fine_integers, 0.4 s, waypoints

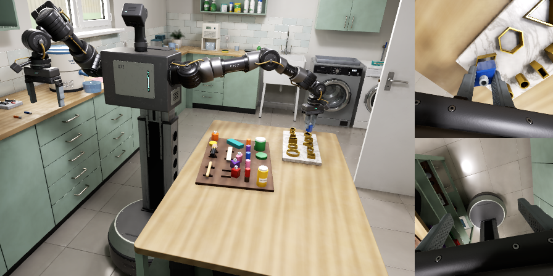R 585 -93 324, 0 0 -100, 0 -100 0, 110. L -203 849 81, 0 0 -100, 59 -81 0, 26. Base. Camera 1441 754 665, -88 -25 -40, -29 96 3
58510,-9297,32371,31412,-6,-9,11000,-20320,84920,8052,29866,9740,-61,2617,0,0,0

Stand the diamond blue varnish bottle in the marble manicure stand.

58521,-9307,32364,31413,-15,-10,11000,-20276,84823,7632,29871,9726,-89,0,-9,2,3
